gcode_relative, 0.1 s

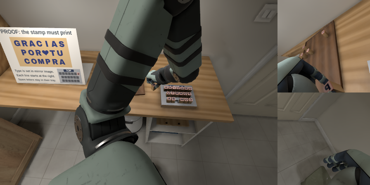R 398 -341 203, 0 0 -100, 94 -35 0, 81, tips 13 -10 103, 18 89 104, 3 90 105, -11 90 102. L 357 347 107, 0 1 -100, 7 -100 -1, 5, tips 13 -26 104, 13 -50 105, 5 -37 53, -8 -35 47. Base. Head 58 54. Camera 92 60 581, 31 49 -81, 85 -53 0

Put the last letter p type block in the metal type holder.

T2 G91 G1 X11.7 Y-15.4 Z0.8 A0.3 B0.0 C-6.0 S0.0
